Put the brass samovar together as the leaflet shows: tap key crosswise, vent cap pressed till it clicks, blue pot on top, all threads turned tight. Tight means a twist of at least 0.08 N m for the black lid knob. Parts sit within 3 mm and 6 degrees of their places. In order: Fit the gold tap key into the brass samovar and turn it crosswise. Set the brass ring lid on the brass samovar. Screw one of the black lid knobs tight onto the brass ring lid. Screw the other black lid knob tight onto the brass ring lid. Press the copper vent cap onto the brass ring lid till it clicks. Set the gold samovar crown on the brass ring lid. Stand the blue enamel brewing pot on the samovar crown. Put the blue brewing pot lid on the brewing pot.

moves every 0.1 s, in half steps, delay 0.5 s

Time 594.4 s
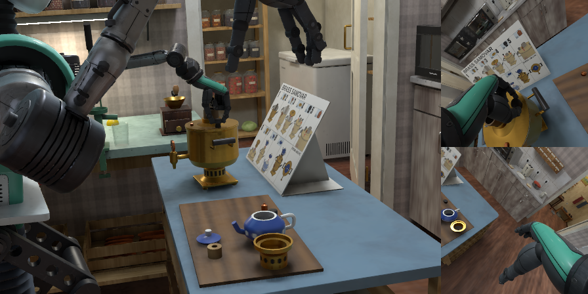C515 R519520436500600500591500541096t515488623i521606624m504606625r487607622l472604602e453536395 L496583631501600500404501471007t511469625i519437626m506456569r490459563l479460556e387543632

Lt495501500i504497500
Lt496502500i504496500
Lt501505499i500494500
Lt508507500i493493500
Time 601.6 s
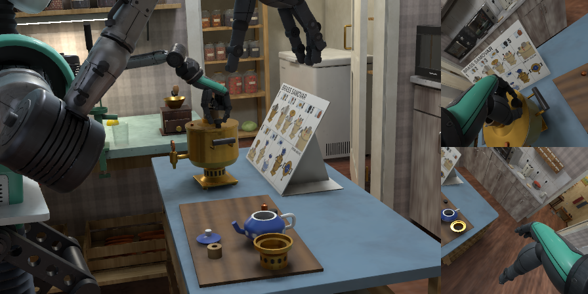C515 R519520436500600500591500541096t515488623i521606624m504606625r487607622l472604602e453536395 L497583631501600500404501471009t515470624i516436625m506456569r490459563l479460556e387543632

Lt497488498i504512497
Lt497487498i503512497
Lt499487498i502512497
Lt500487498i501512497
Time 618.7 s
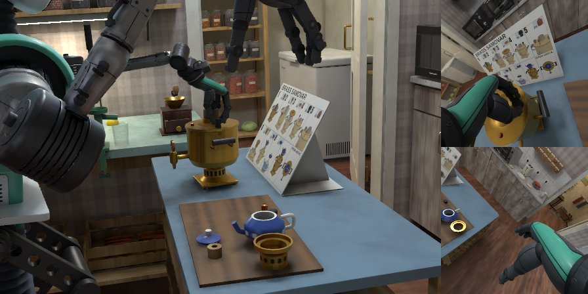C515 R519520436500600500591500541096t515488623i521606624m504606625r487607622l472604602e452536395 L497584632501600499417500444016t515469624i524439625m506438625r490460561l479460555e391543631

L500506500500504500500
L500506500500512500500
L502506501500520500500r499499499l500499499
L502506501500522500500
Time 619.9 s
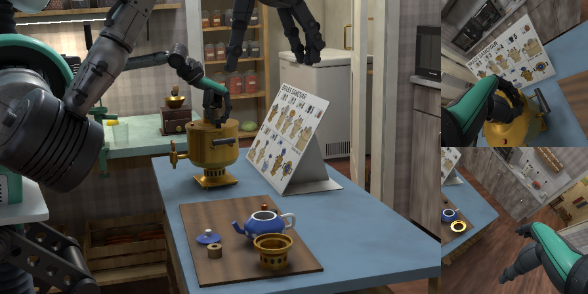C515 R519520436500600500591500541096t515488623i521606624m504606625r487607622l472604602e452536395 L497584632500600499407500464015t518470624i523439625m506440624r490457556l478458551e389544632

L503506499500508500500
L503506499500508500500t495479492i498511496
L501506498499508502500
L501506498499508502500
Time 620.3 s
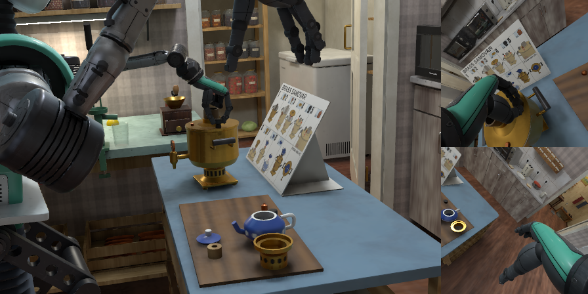C515 R519520436500600500591500541096t515488623i521606624m504606625r487607622l472604602e452536395 L497584632501600500404501473015t519469624i523438625m506440624r490457555l478458551e388544632

L503506499500508500500
L501506498500508500500t494479492
L501506498500508500500
L503506499500508500500
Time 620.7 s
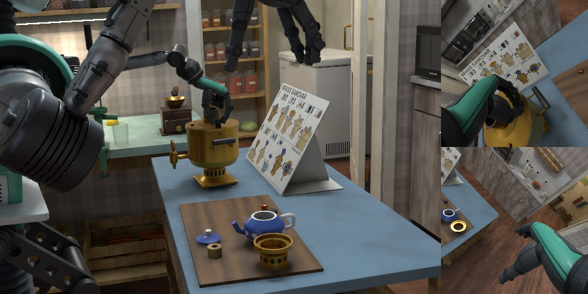C515 R519520436500600500591500541096t515488623i521606624m504606625r487607622l472604602e452536395 L497584632500600500403500478015t518469624i524438625m506440624r490457555l478458551e388544632

L502500501500498500500
Lt493479492
hold
L502500501500500500500
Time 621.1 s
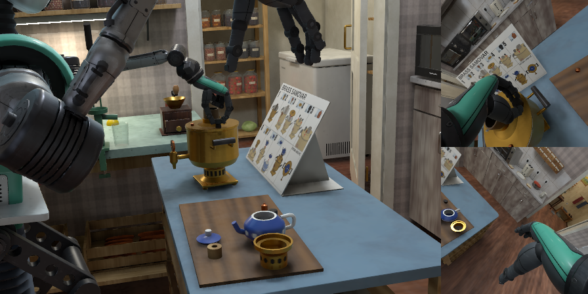C515 R519520436500600500591500541096t515488623i521606624m504606625r487607622l472604602e452536395 L497584632501600500402500482015t518469624i524438625m506440624r490457555l478458551e388544632

hold
L502500501500496500500
L502500501500486500500
L502500501500480500500t493479492
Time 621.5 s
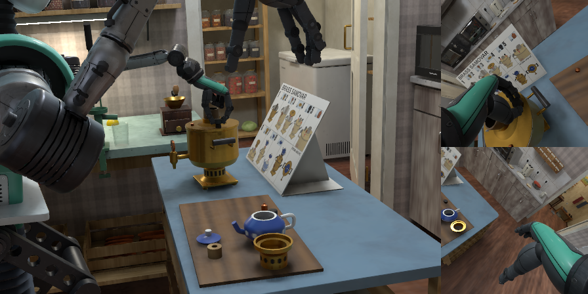C515 R519520436500600500591500541096t515488623i521606624m504606625r487607622l472604602e452536395 L497584632500600500402500481015t517469624i524439625m506440624r490457555l478458551e388544632

L502500501500480500500
L501498503500486500500t497489497i499505499m500504499
Lt502500500i500499500m500501500
L499500502t502501500i500499500m500500499
Lt502501500i500498500m500499500
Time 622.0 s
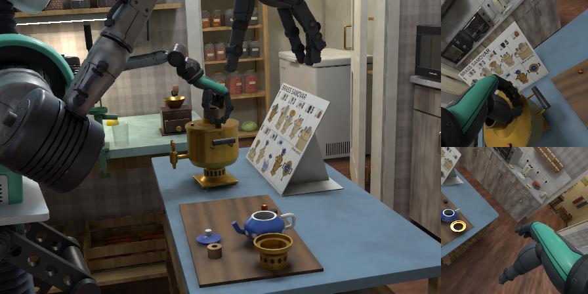C515 R519520436500600500591500541096t515488623i521606624m504606625r487607622l472604602e452536395 L497584632500600500404500472015t515469624i524439625m506439625r490457555l478458551e388544632

L500500500t501501500i500498500m500498500
Lt501502500i500497500m500497500
Lt500508500i500492500m500491500r500502504l500501503
hold
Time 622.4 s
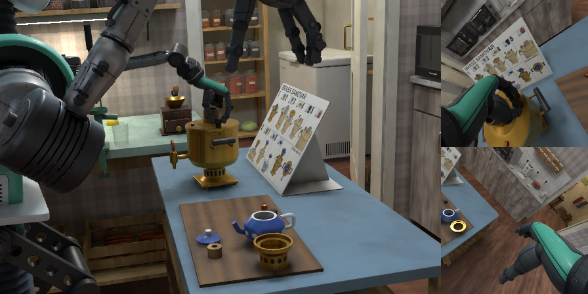C515 R519520436500600500591500541096t515488623i521606624m504606625r487607622l472604602e452536395 L497584632500600500406500467019t515471624i524437625m506438625r490457555l478458551e388544632

Lt499504500r500502507l501502506
hold
Ll500500503
Lr500500502l500500502
Lm501499500r500500502l500500502
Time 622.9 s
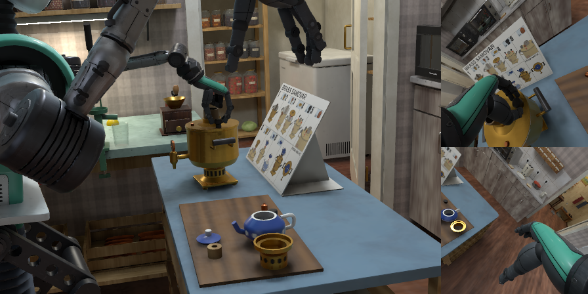C515 R519520436500600500591500541096t515488623i521606624m504606625r487607622l472604602e452536395 L497584632500600500406500467030t516476624i524431625m506432625r490458558l478459553e388544632

Lr500500502
Lr500500502
L500490500
L500472500
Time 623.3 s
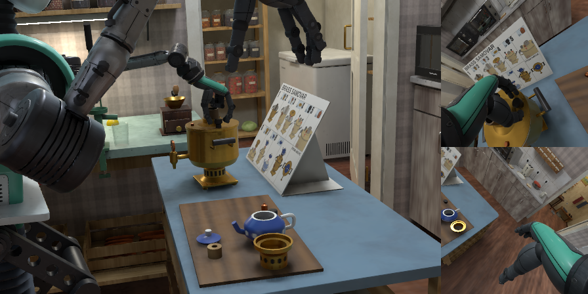C515 R519520436500600500591500541096t515488623i521606624m504606625r487607622l472604602e452536395 L497584632500600500406500467035t515479624i524428625m506428625r490459564l478461559e388544632

L500460500
L498460499
L498470499
hold
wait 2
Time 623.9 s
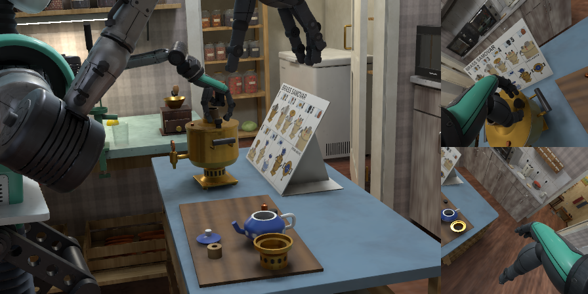C515 R519520436500600500591500541096t515488623i521606624m504606625r487607622l472604602e452536395 L497580632500600500406500467036t515479624i524428625m507427625r490459566l478461559e389543632

hold
hold
Lt499504501i499495501m499504498
Lt499514502i497484502m498517487
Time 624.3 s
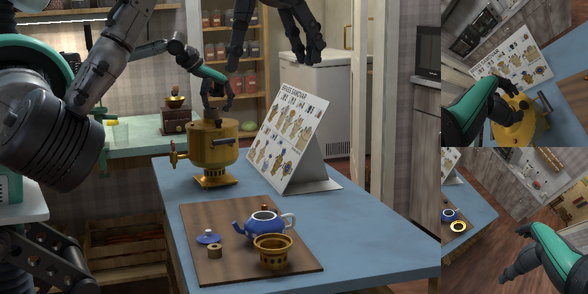C515 R519520436500600500591500541096t515488623i521606624m504606625r487607622l472604602e452536395 L497575632500600500406500467036t515479624i524428625m507427625r490459566l478461559e389542632

Lt500524501i494474500m499528467
Lt501525499i495475498m500522459
Lt500520497i494483497m501510466
Lt500511497m501502485
Lm501501494
Lm500500497
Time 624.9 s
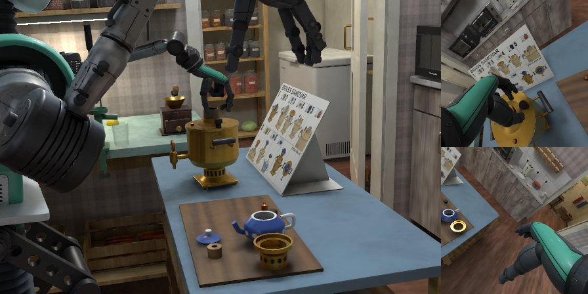C515 R519520436500600500591500541096t515488623i521606624m504606625r487607622l472604602e452536395 L497575632500600500406500467048t514492626i521412627m505446609r490459566l478461559e389542632

Li500498499
hold
hold
hold
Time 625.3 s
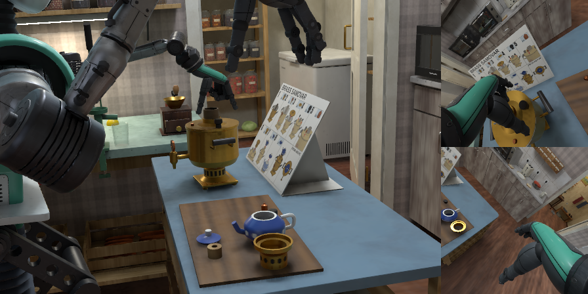C515 R519520436500600500591500541096t515488623i521606624m504606625r487607622l472604602e452536395 L497575632500600500406500467069t515511623i515397625m506457577r490459566l478461559e389542632

hold
hold
L509508482t500490501i500503500
L517518464t500484501i500509500
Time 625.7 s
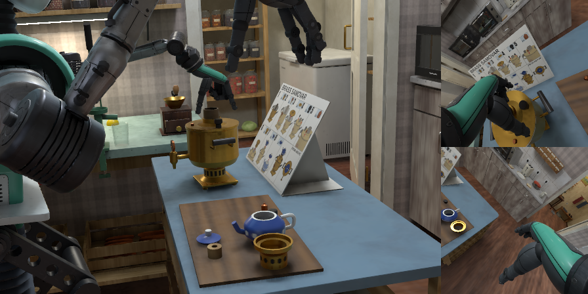C515 R519520436500600500591500541096t515488623i521606624m504606625r487607622l472604602e452536395 L497575632500600500406500467069t515512623i515399625m506456575r490459566l478461559e389542632

L525528443500502500500t500483501i500509500
L533536429t500486501i500506499
L538544418500502500500t500486500i500508499e543514482
L540548415500504500500t500488500i500510500e550514479
L542548411t500491500i500511500
L540552410500502500500t500498500i500510500
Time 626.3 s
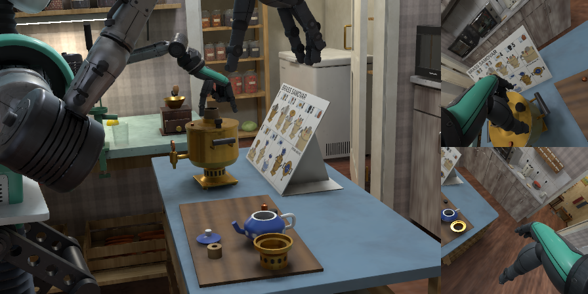C515 R519520436500600500591500541096t515488623i521606624m504606625r487607622l472604602e452536395 L499578627500600500406500467053t515500624i515407627m506456575r490459566l478461559e393543631

L540548410500502500500t500499500i500505500
L539550412500504500500t500501500
L539550412t501492499i501509499m500500498r500500498l501500499
L540550410501504498500t500499500i500502500m501500500r500501500l501500500e553520451
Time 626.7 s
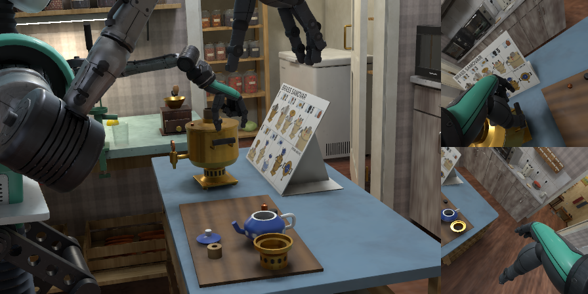C515 R519520436500600500591500541096t515488623i521606624m504606625r487607622l472604602e452537395 L507587610500600500405500469032t515484624i515417626m506456575r490459566l478461559e403547626

L540550410t500492499i500509499m500500499r500500499l500500499e553518446
L538546414500502500500t499503500i499497500m500500501r500500501l500500501e550520443
L534544423498502499500e543520444
L530536434t500504501
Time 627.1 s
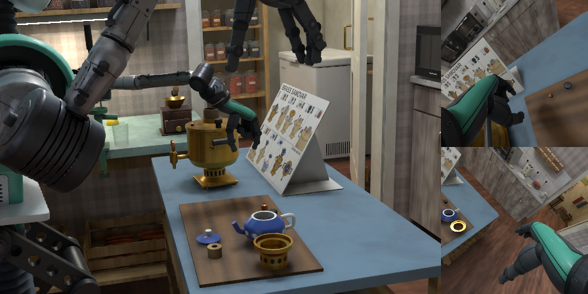C515 R519520436500600500591500541096t515488623i521606624m504606625r487607622l472604602e453536395 L516598591500600500404500471027t515482624i515424626m506456574r490459566l478461559e415553617

L521526450501502498500
L513520466
L507510483
hold
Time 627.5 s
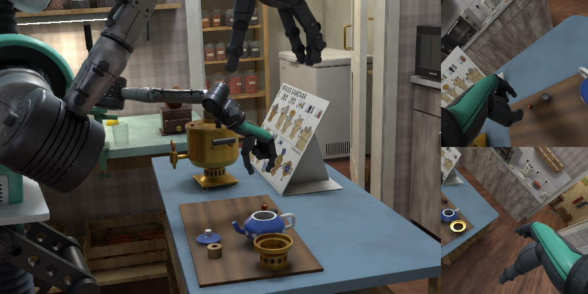C515 R519520436500600500591500541096t515488623i521606624m504606625r487607622l472604602e453536395 L525608573499600500404499473020t515478624i515429625m506457574r490460566l479461559e426557606

hold
hold
hold
hold
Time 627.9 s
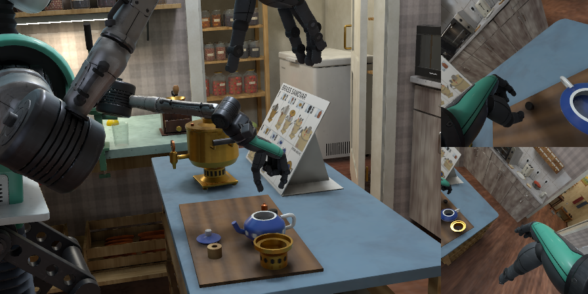C515 R519520436500600500591500541096t515488623i521606624m504606625r487607622l472604602e452536395 L529614563500600500403500474024t515481625i515426625m506456574r490460566l479461560e430559599

hold
L499512502
L499526502
L497542501499500502500
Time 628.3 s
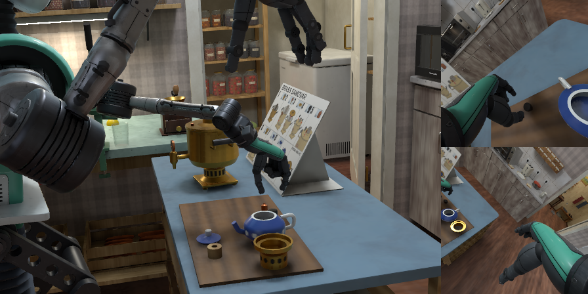C515 R519520436500600500591500541096t515488623i521606624m504606625r487607622l472604602e452536395 L529614563500600500403500474024t515481625i515426625m506456574r490460566l479461560e430559599

L499548502
L499548502
L500542500
L498534499
L498524499
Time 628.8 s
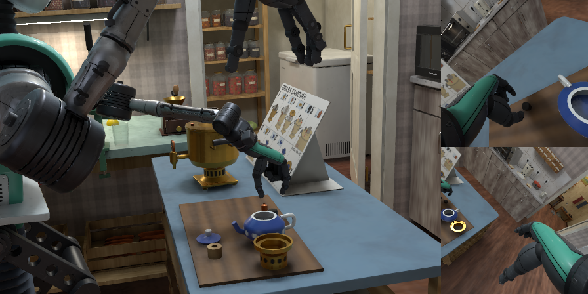C515 R519520436500600500591500541096t515488623i521606624m504606625r487607622l472604602e452536395 L529619563500600500403500474024t515481625i515426625m506456574r490460566l479461560e429561598

L499514502
L500504500
hold
hold
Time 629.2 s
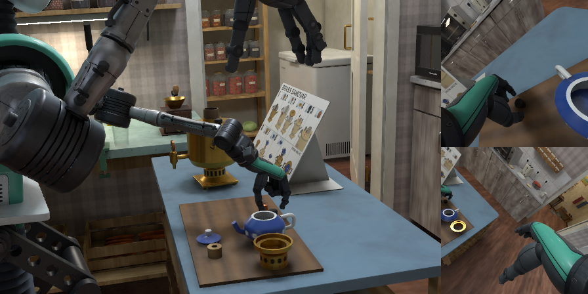C515 R519520436500600500591500541096t515488623i521606624m504606625r487607622l472604602e452536395 L529628563500600500403500474024t515481625i515426625m506456574r490460566l479461560e429565595

L501500498
L503500499t500495500i500502500
Lt500493500i500504500
Li500504500
L500498500t500494500i500504500
Lt500495500i500504500
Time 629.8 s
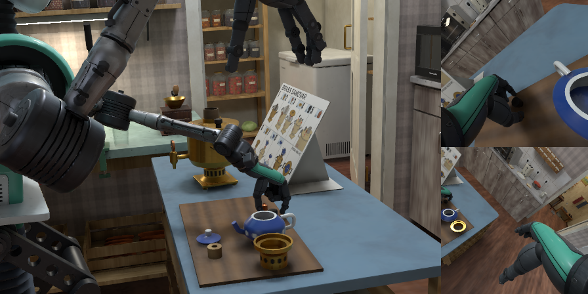C515 R519520436500600500591500541096t515488623i521606624m504606625r487607622l472604602e452536395 L529630563500600500403500474024t515481625i515426625m506456574r490460566l479461560e429565595

Lt500495500i500504500
Lt500495500i500504500
Lt500495500i500505500
Lt500497499i500502500
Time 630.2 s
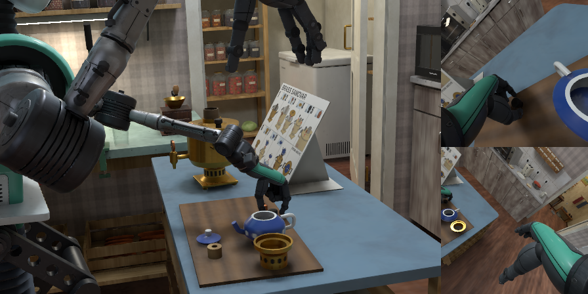C515 R519520436500600500591500541096t515488623i521606624m504606625r487607622l472604602e452536395 L529630563500600500403500474015t515473625i515430625m506457574r490460566l479461560e429565594

Lt501493497i501506498m500500498r500500498l500500498
Lt501491497i501508498m500500497r500500497
Lm500500497l501500497
Li501509498m500500497r500500497
